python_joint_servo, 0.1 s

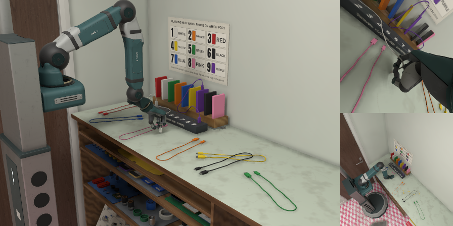R joints 7 57 124 -40 0, 519 -38 24, 4 0 -100, 99 -12 4, 0, tips 16 43 106, 23 49 106, 7 45 62. Torso joints 742. Base. Camera -550 -1573 732, 56 76 -32, 80 -60 -1
arm.servo_j([0.115, 0.987, 2.161, -0.695, 0.004])
arm.gripper.move(0.000)
arm.move_thumb(0.016, 0.043, 0.106)
arm.move_index(0.023, 0.049, 0.106)
arm.move_middle(0.007, 0.045, 0.062)
torso.move(0.742)
base.move(0.000, 0.000, 0.000)

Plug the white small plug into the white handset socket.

arm.servo_j([0.144, 1.037, 2.133, -0.704, -0.001])
arm.move_thumb(0.018, 0.050, 0.102)
arm.move_index(0.020, 0.043, 0.103)
torso.move(0.741)
